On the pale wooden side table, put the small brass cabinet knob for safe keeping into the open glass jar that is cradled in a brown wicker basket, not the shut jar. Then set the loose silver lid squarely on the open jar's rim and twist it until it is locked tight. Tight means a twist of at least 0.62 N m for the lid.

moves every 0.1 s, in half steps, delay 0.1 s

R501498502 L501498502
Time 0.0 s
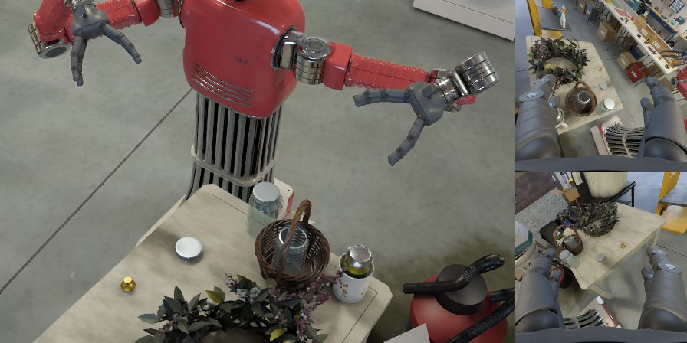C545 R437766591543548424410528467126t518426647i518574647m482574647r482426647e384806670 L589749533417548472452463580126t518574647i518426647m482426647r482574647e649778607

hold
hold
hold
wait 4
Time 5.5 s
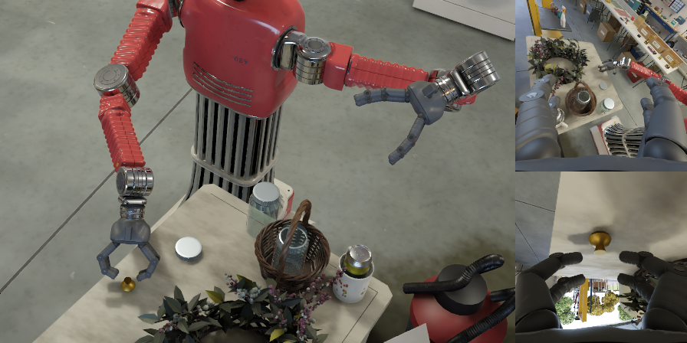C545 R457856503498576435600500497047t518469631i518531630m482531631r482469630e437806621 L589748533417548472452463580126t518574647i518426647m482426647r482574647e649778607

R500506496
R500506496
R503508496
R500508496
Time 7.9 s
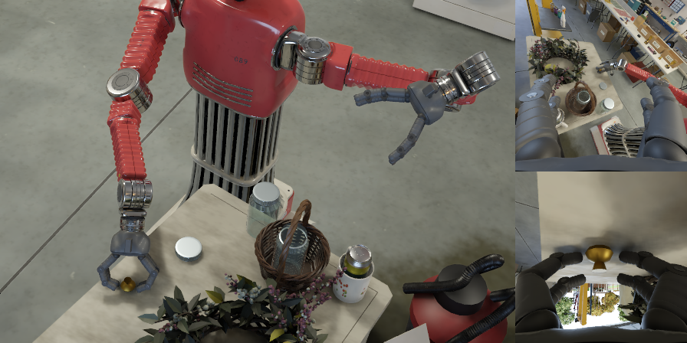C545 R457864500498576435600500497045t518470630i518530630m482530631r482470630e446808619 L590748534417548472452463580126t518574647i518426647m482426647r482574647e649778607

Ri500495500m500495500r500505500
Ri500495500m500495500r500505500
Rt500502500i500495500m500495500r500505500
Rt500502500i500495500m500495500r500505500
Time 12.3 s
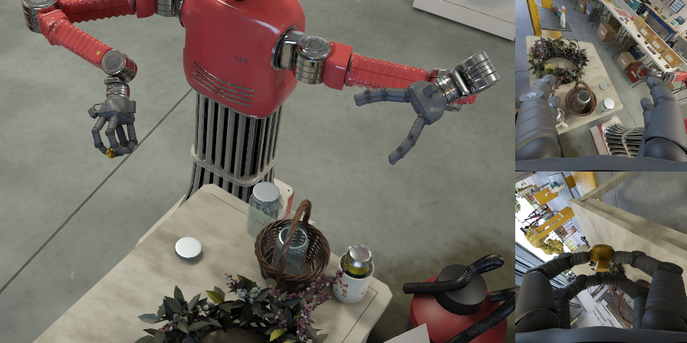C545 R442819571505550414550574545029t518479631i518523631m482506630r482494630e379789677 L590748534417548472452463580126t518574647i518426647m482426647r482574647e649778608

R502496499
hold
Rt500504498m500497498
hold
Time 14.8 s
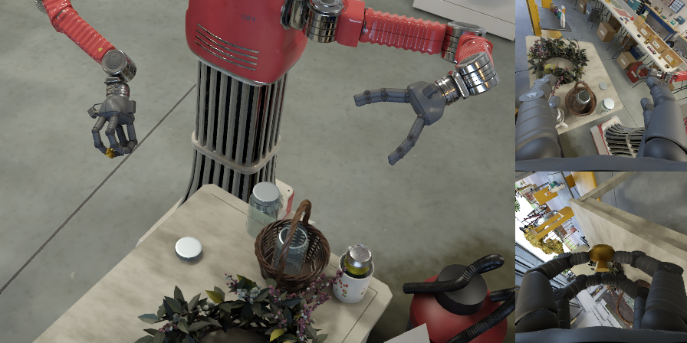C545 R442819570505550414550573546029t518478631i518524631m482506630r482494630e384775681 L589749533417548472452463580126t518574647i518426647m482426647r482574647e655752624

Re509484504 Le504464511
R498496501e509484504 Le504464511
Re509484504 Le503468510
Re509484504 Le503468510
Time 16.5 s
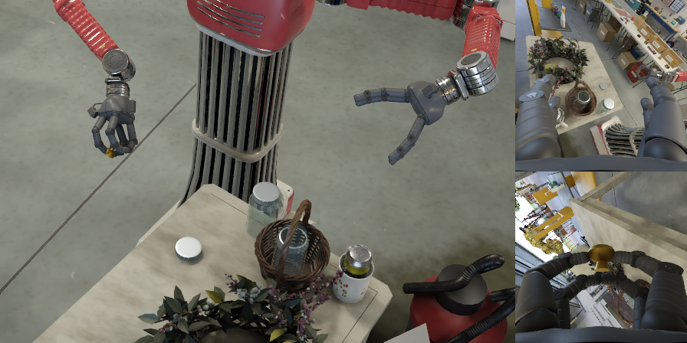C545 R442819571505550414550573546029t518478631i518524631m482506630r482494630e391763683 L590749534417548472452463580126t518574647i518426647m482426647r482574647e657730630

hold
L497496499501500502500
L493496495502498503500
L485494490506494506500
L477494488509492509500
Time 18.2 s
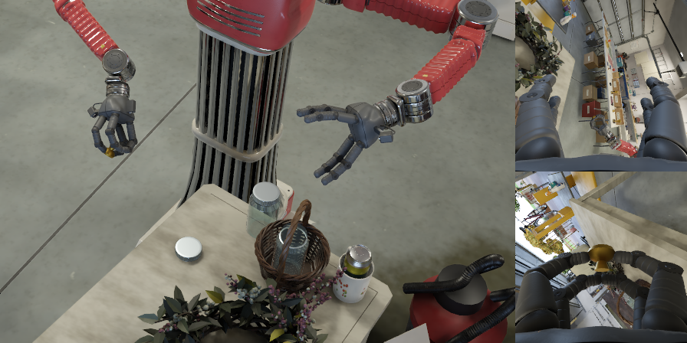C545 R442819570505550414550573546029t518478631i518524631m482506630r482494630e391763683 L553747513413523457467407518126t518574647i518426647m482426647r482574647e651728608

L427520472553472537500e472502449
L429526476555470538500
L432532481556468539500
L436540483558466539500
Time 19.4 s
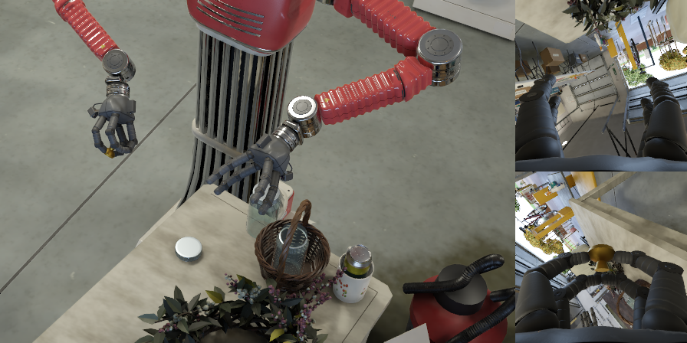C545 R442819570505550414550573546029t518478631i518524631m482506630r482494630e391763683 L517779507442534426565464433126t518574647i518426647m482426647r482574647e625730575

L491568537540456523500e449508467
L497564540534456520500e450506468
L505556541528456517500e449506471
L510552543524456514500e449508474
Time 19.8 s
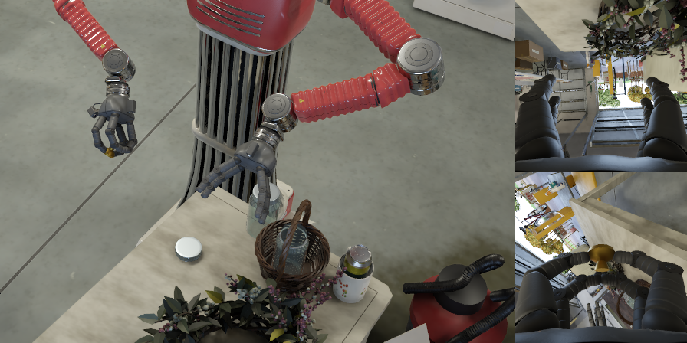C545 R442819570505550414550573546029t518478631i518524631m482506630r482494630e391763683 L516795514461547421588494453126t518574647i518426647m482426647r482574647e614731568

L513546543521458513500e451508477
L515540544516462512500e453510481
L519534542512464509500e454508482
L520526539508466507500e455506484
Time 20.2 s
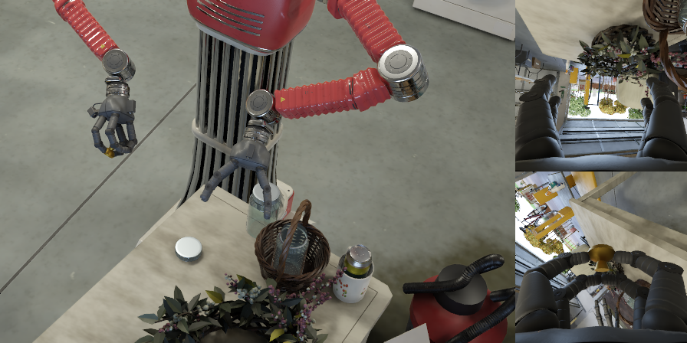C545 R442819570505550414550573546029t518478631i518524631m482506630r482494630e391763683 L519805523480555419598508481126t518574647i518426647m482426647r482574647e604733563

L520518535505470504500e463504486
L520514535503474505500e465506490
L519512530500476504500e467506491
L517506527499478503500e468506493
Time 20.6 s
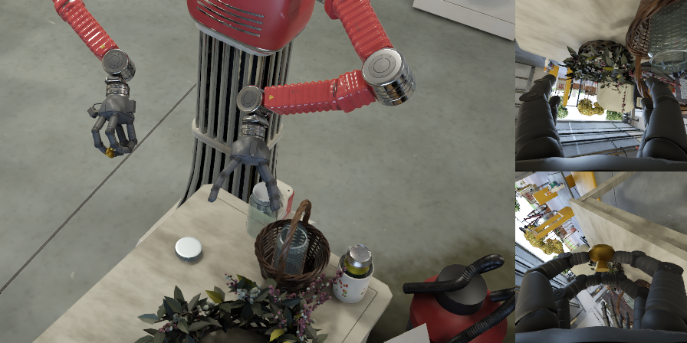C545 R442819570505550414550573546029t518478631i518524631m482506630r482494630e391763683 L524809531495558418599512503126t518574647i518426647m482426647r482574647e596734560

L515504523498482501500e474506494
L512502518497486502500e479506496
L511502515498490501500e486502496
L509500511498492501500e491498496
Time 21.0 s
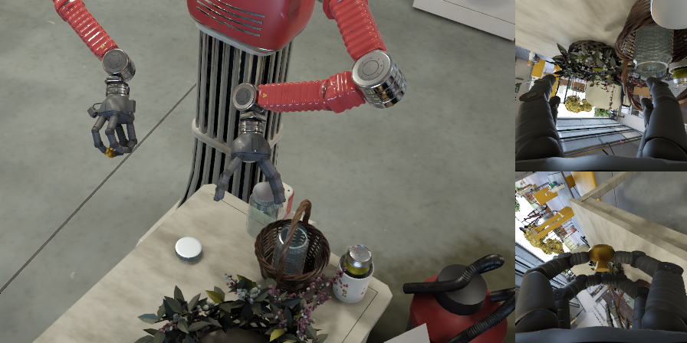C545 R442819570505550414550573546029t518478631i518524631m482506630r482494630e391763683 L527811535504556417598514515126t518574647i518426647m482426647r482574647e591735559

L504498507
hold
hold
hold
L508504498504488500500t500497500i500503500m500503500r500497500
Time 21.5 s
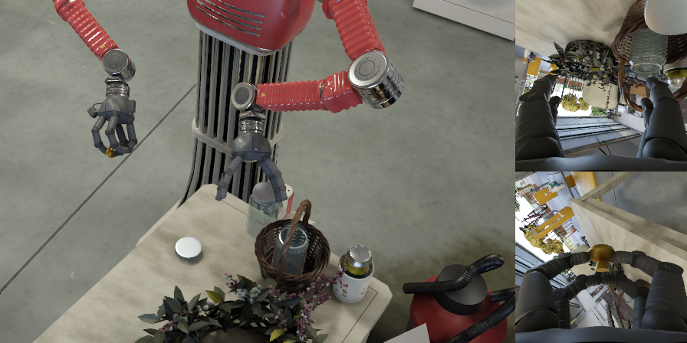C545 R442819570505550414550573546029t518478631i518524631m482506630r482494630e391763683 L528811536507556417597514517126t518574647i518426647m482426647r482574647e589736559

R501496502502500499500 L516514491509474500500t500495500i500505500m500505500r500495500
L522522486512462500500t500495500i500505500m500505500r500495500
L529528482515452498500t500496500i500504500m500504500r500496500
L532534480517446497500t500497500i500505500m500504500r500495500
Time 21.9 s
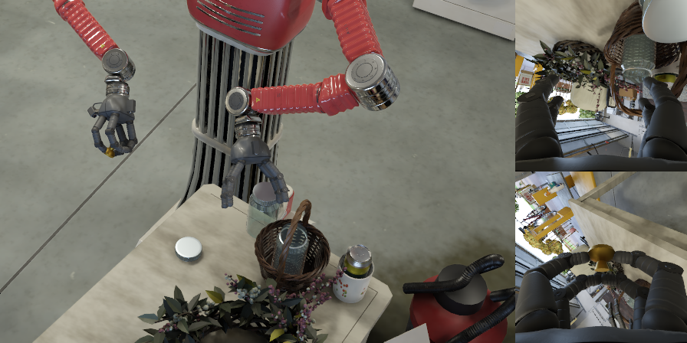C545 R442818570505551414551573546029t518478631i518524631m482506630r482494630e391763683 L531814534520560423593513534123t518569647i518431647m482431647r482569647e587738558

R501498502 L534534479517444497500t500497500m500504500e474518499
L537536480518446499500t500497500i500504500m500504500r500496500
L535536480513454499500t500497500i500504500m500504500r500496500
L539538480511464499500t500497500i500504500m500504500r500496500
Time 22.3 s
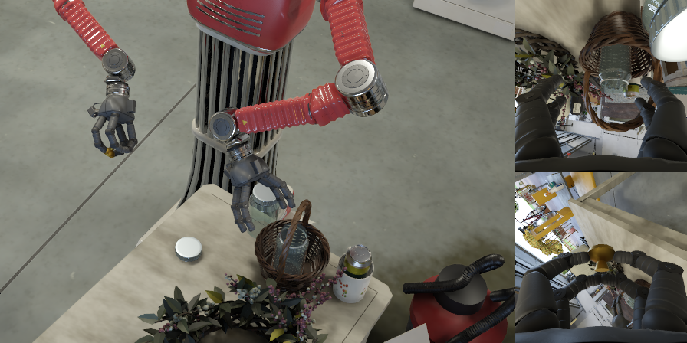C545 R442819571505551414551573546029t518478631i518524631m482506630r482494630e391763683 L539822530548568445572505569113t518565647i518436647m482436647r482564647e582742558

L538540481507478501500t500497500i500504500m500504500r500496500
L536540482504488500500t500497500i500504500m500504500r500496500
L535538485t500497500i500504500m500504500r500496500
L531532485t500497500i500504500m500504500r500496500
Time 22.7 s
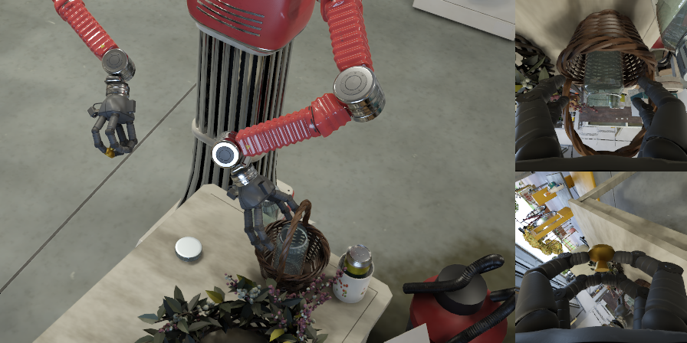C545 R442819571505551414551573546029t518478631i518524631m482506630r482494630e391763683 L547832527558571460557500582105t518561647i518441647m482440647r482559647e582747559

L527526487t500497500i500504500m500504500r500496500
L519518489t500497500i500504500m500504500r500496500
L514514492t500497500i500504500m500504500r500496500
L507506496t500496500i500504500m500504500r500496500
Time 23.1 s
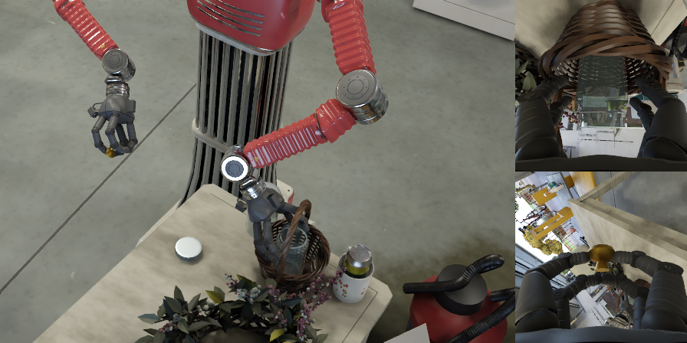C545 R442819571505551414551573546029t518478631i518524631m482506630r482494630e391763683 L553838524559571460557499582096t518558647i518445647m482445647r482555647e584750560

Lt500496500i500504500m500504500r500496500
Lt500496500i500505500m500504500r500495500
Lt500497500i500505500m500505500r500495500
Lt500497500i500505500m500505500r500495500
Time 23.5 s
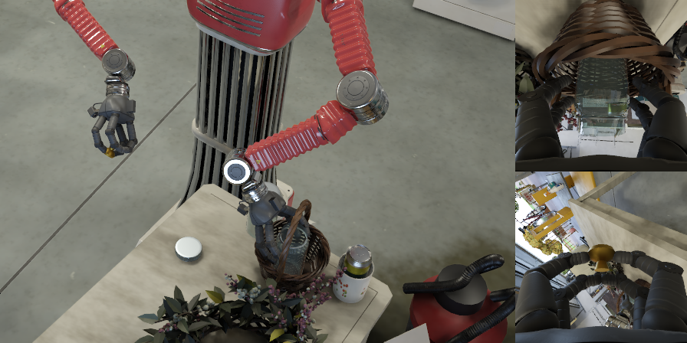C545 R442819571505551414551573546029t518478631i518524631m482506630r482494630e391763683 L553839523558571460557499582087t518553647i518450647m482449647r482550647e585750560

Lt500496500i500505500m500505500r500495500
Lt500496500i500505500m500505500r500495500
Lt500496500i500505500m500505500r500500499
Lt500496500i500505500m500505500r500501500
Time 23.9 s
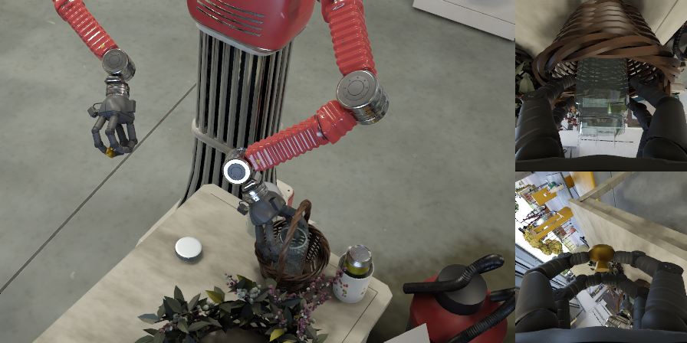C545 R442819571505551414551573546029t518478631i518524631m482506630r482494630e391763683 L553839523558571460557499582077t518549647i518455647m482455647r482545647e585750560

Lt500496500i500505500m500505500
Lt500496500i500500499m500499500
Lt500498500i500504500m500505500r500494500
Lt500491499i500514498m500514498r500484499
Lt500485498i500524496m500525496r500475497
Lt500483498i500526495m500526495r500474496
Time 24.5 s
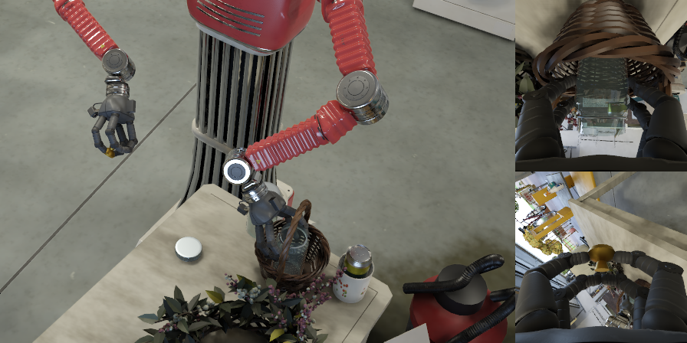C545 R442819571505551414551573546029t518478631i518524631m482506630r482494630e391763683 L553839523558571460557499582069t518545647i518459646m482459647r482545647e585750560

hold
hold
L497488504499500498500
L494478506498500497500e490486494
L484466509494500490500e476488493
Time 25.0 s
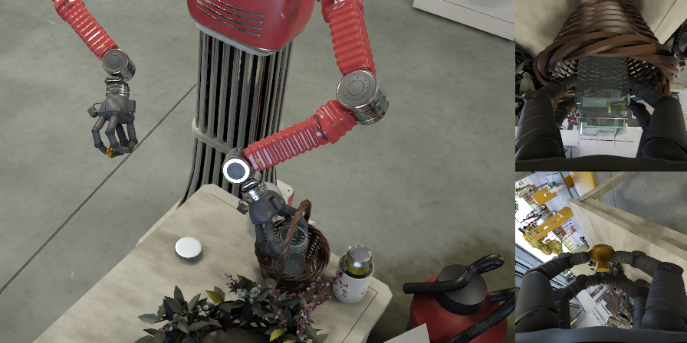C545 R442819570505551414551573546029t518478631i518524631m482506630r482494630e391763683 L553838523559570460557499582068t519544647i518460646m482459647r482544646e585750560

L477456513493500483500
L471448518491500480500
L470442519490502478500
L471434521493508483500
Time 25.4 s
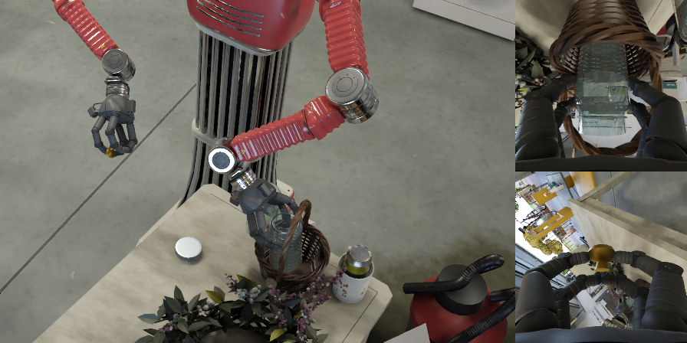C545 R442819570505551414551573546029t518478631i518524631m482506630r482494630e391763683 L548829526566560456557497582068t519544647i518460646m482459647r482544646e578748559

L470426519496512489500e476458490
L470428519502518495500e487440489
L466432521505524502500e498446492
L455446530509534509500e509456495
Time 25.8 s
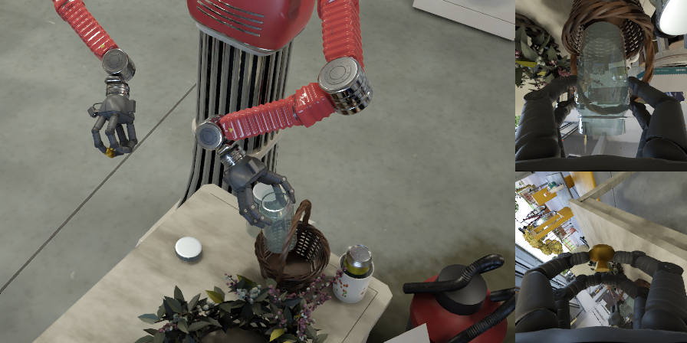C545 R442819570505551414551573546029t518478631i518524631m482506630r482494630e391763683 L541814530565555448566494575068t519544647i518460646m482459647r482544646e573740557

L442460535513542511500e505466497
L434476537512548509500e495476498
L433490535507552505500
L438500532501556497500
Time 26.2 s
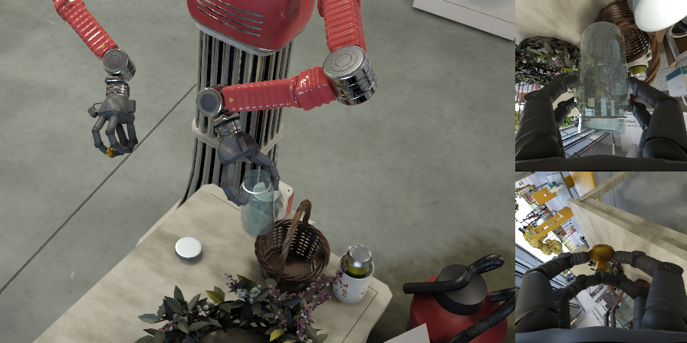C545 R442819571505551414551573546029t518478631i518524631m482506630r482494630e391763683 L527808536541564435587494549068t519544647i518460646m482459647r482544646e574732556

L450506526493554488500
L456510520487554484500
L457512517486556483500
L458514519485558481500
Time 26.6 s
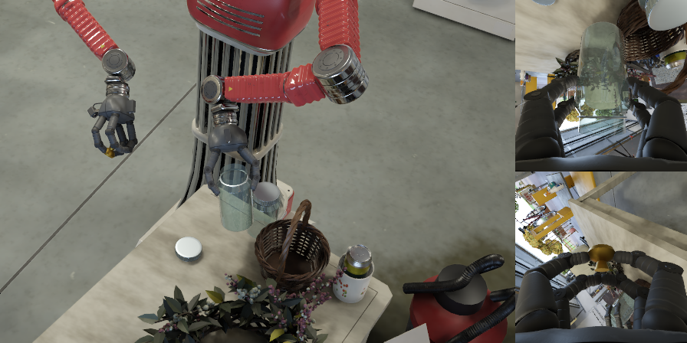C545 R442819571505551414551573546029t518478631i518524631m482506630r482494630e391763683 L516810540516557420599487511068t519544647i518460646m482459647r482544646e568732556

L460512518482558480500e483516503
L461512517482558480500e508532502
L460514515485558481500e527540503
L462512514485556481500e537540505
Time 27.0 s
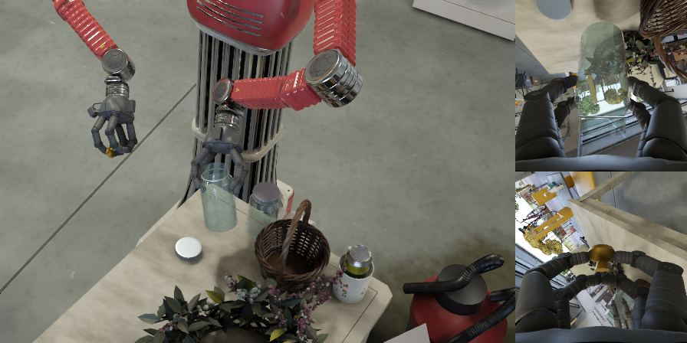C545 R442819571505551414551573546029t518478631i518524631m482506630r482494630e391763683 L506813544487547412592471472068t519544647i518460646m482459647r482544646e565735557

L459512514483558482500e544536505
L459512514483556482500e549530505
L461510513483558482500e555526508
L461510513483556482500e556524510
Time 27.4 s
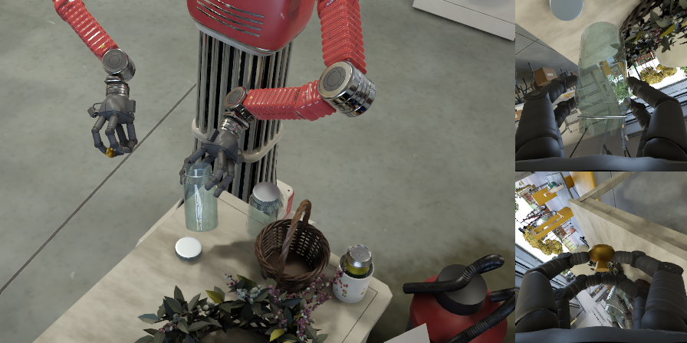C545 R442819571505551414551573546029t518478631i518524631m482506630r482494630e391763683 L496816547458541419568455442068t519544647i518460646m482459647r482544646e574742557

R503496501500498500500 L460510511482558480500e557520512
R519492501500494500500 L460510511483558482500e550514511
R537486500500488500500 L460510511483558482500e545512511
R556480498500480500500 L459510509485556481500e537508509
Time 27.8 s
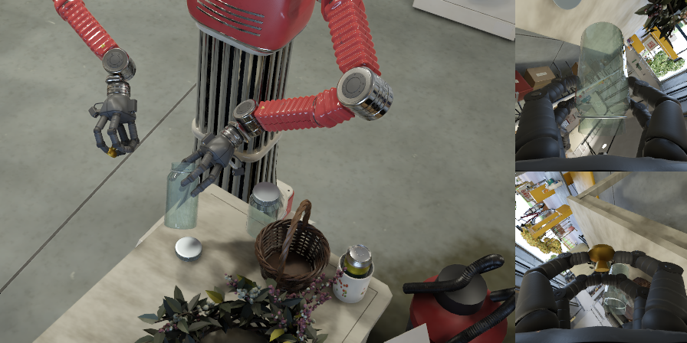C545 R445818570508551414549573548029t518478631i518524631m482506630r482494630e391762682 L486820550432540438531439427068t519544647i518460646m482459647r482544646e585746560

R567474497498474501500 L460508506485556481500e513494502
R576472497498470501500 L459508509483554482500
R580472496500470500500 L461506508484550484500
R578472496502470499500 L470506508489542485500
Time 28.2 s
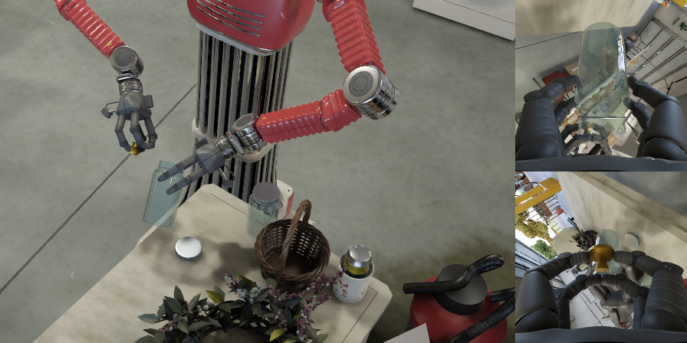C545 R460813570524550417539573556029t518478631i518524631m482506630r482494630e392759676 L477823552418544464492428431068t519544647i518460646m482459647r482544646e588745560

R574472497500472500500 L480502505491532489500
R561478498500476500500i500493497m500496498 L490500503494516494500
R546484500500482500500m500497498
R525488500 L499496503500500500500
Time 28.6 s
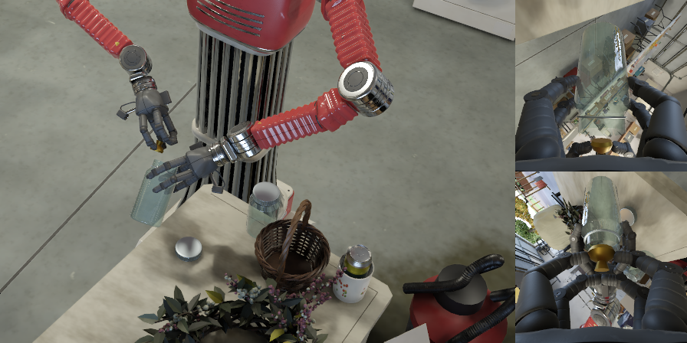C545 R475809569539551423528573562029t518478631i518524631m482506630r482494630e394752667 L472824553416549477474426438068t519544647i518460646m482459647r482544646e585742559

R510494501
hold
hold
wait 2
L501494502
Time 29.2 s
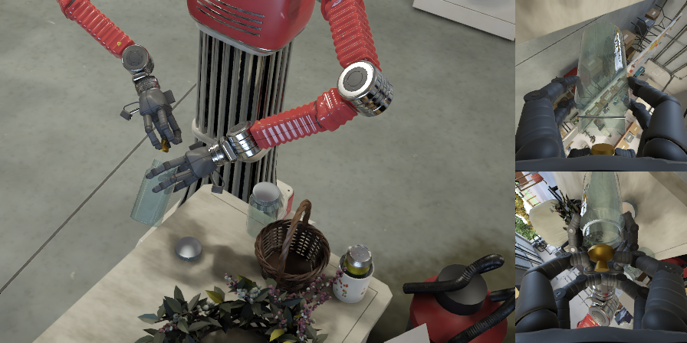C545 R477808569541551424526573563029t518478631i518524631m482506630r482494630e395751665 L472824553416549478474426437068t519544647i518460646m482459647r482544646e584742559

hold
hold
L501496502
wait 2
R504500495
R509504488
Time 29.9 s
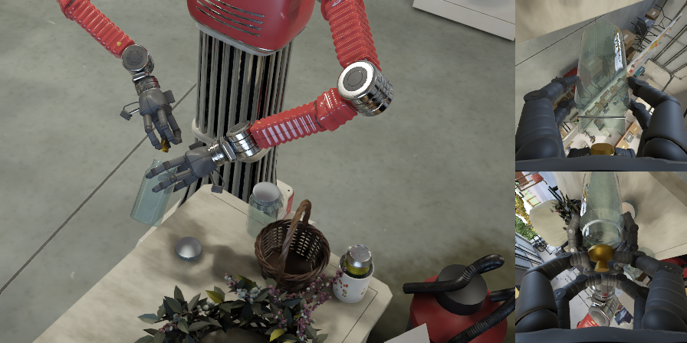C545 R477808569541551424526573563029t518478631i518524631m482506630r482494630e395751665 L472824553416549477474426437068t519544647i518460646m482459647r482544646e584742559

R513508482500498500500
R512508477
R510508481
R508506486
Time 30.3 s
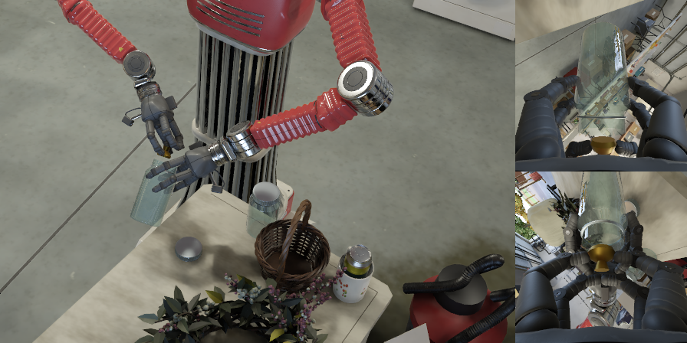C545 R479810565542551424526573563029t518478631i518524631m482506630r482494630e397752662 L472824553416549477474426437068t519544647i518460646m482459647r482544646e584742559

R505502493
hold
hold
hold
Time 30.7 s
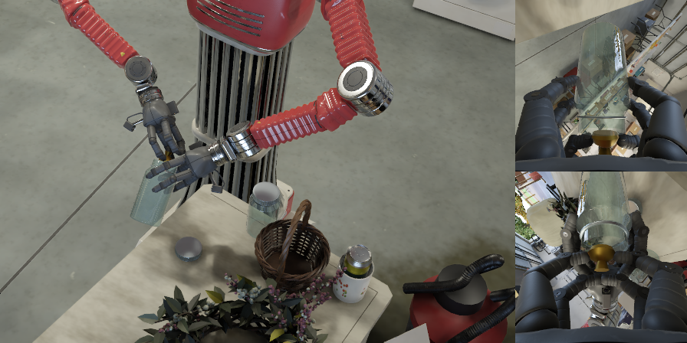C545 R480811562542551424526573563029t518478631i518524631m482506630r482494630e399752660 L472824553416549477474426437068t519544647i518460646m482459647r482544646e584742559

hold
Rt500503499i500495498r500502499
Rt500501500i500498500m500499500r500501500
Rt500499500i500501500m500501500r500499500
hold
Rt500499500m500501500r500499500
Rt500499500i500502500m500502500r500498500
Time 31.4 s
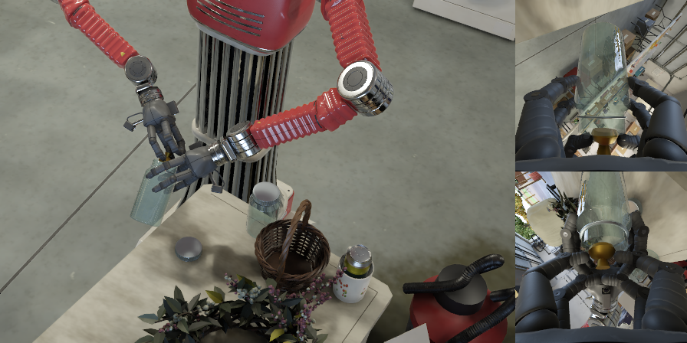C545 R480811563542551424526573563031t518478631i518524631m482507631r482493631e399752660 L472824553416549478474426437068t519544647i518460646m482459647r482544646e584742559

Rt500497500i500505500m500509500r500491500
Rt500495499i500508500m500516500r500484500
Rt500492501i500510505m500518500r500482500
Rt500491502i500511509m500517500r500483500
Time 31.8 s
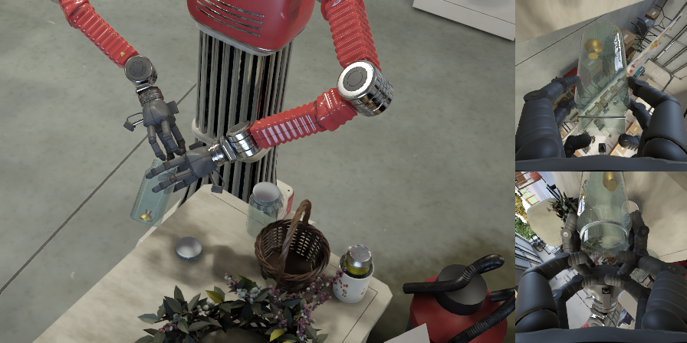C545 R480811563542551424526573563038t518475631i518528631m482515631r482486631e399752660 L472824553416549478474426437068t519544647i518460646m482459647r482544646e584742559

Rt500494501i500507507
Rt500498500
Rt500501498i500504502
hold
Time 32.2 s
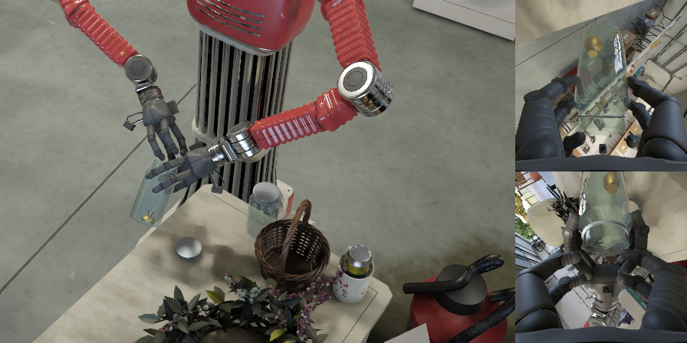C545 R480811563542551425526573563053t518467632i518535638m482531631r482470631e399752660 L472824553416549477474426438068t519544647i518460646m482459647r482544646e584742559

Ri500505502
Ri500506502
hold
R502500503i500506501
R497494511i500507501
R494490522
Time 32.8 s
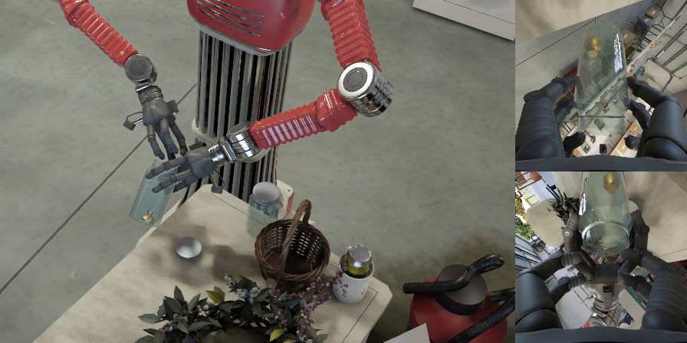C545 R479811563541551425526573563052t518468631i518536639m482531631r482469631e399752660 L472824553415548478474426438068t519543647i518460646m482459646r482544646e584742559

R492492534501504493500 L501494502500500500500
R493498545506508485500i500497498 L504498503500498500500
R501516552510514474500i500495497 L511500508507492501500
R512532555512520464500i500494496 L522502515517482502500
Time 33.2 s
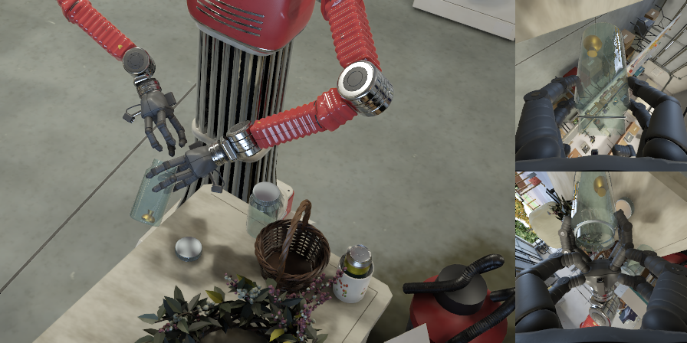C545 R478810570542550424533569564056t518468631i518540639m482531631r482469631e395754666 L472824554416549477475427437068t519543647i518460646m482459646r482544646e584742559

R522550561514524455500i500495496 L534504520524472502500
R524556560517526452500i500496496 L541504525530468504500
R525562562517528449500i500497496 L545506527534464504500
R527562561516528447500i500498496 L548508528536460503500e524508507
